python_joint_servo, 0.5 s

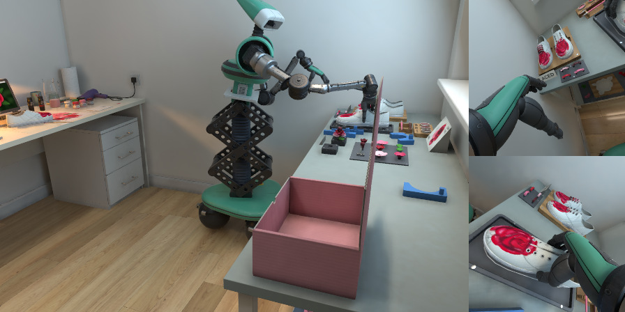R joints 64 35 -36 56 84 -83 -68, 617 -266 48, -2 1 -100, 29 96 0, 52, tips 14 16 124, 21 84 126, 4 82 125, -12 81 121, -28 82 109. L joints 15 -13 -18 140 -22 -110 1, 416 113 138, 0 0 -100, -100 0 0, 96, tips 15 12 123, 21 -106 124, 4 -106 125, -13 -107 122, -28 -104 102. Torso joints 203. Base. Camera 164 -2180 519, -10 94 -34, 99 10 -2
right.servo_j([1.120, 0.615, -0.632, 0.982, 1.464, -1.455, -1.192])
right.gripper.move(0.052)
right.move_thumb(0.014, 0.016, 0.124)
right.move_index(0.021, 0.084, 0.126)
right.move_middle(0.004, 0.082, 0.125)
right.move_ring(-0.012, 0.081, 0.121)
right.move_little(-0.028, 0.082, 0.109)
left.servo_j([0.256, -0.232, -0.317, 2.449, -0.384, -1.924, 0.017])
left.gripper.move(0.096)
left.move_thumb(0.015, 0.012, 0.123)
left.move_index(0.021, -0.106, 0.124)
left.move_middle(0.004, -0.106, 0.125)
left.move_ring(-0.013, -0.107, 0.122)
left.move_little(-0.028, -0.104, 0.102)
torso.move(0.203)
base.move(0.000, 0.000, 0.000)

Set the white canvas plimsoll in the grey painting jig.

right.servo_j([1.101, 0.610, -0.631, 0.974, 1.459, -1.433, -1.200])
right.gripper.move(0.038)
right.move_thumb(0.015, 0.045, 0.117)
right.move_index(0.021, 0.067, 0.124)
right.move_middle(0.004, 0.073, 0.123)
right.move_ring(-0.013, 0.076, 0.121)
left.servo_j([0.255, -0.232, -0.317, 2.450, -0.384, -1.924, 0.017])
